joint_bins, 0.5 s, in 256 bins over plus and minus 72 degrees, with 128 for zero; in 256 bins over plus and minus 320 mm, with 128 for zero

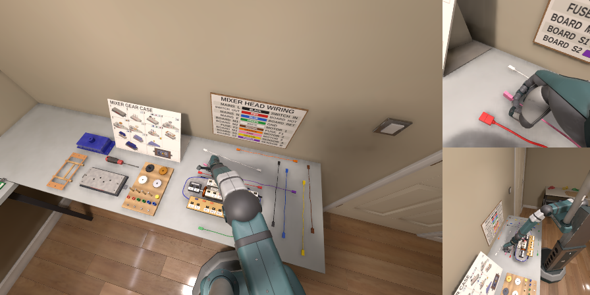R joints -97 86 59 -4 40, -64 697 -2, -41 9 -91, 40 91 -9, 0, tips 17 41 107, 19 52 109, 7 44 65. Torso joints 813. Base. Head 82 58. Camera -51 241 930, 7 52 -85, 99 -14 0

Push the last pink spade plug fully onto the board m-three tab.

128 117 140 127 128 0 128 128 128 128 128 128 128 128 128 128 128 128 128 128 128
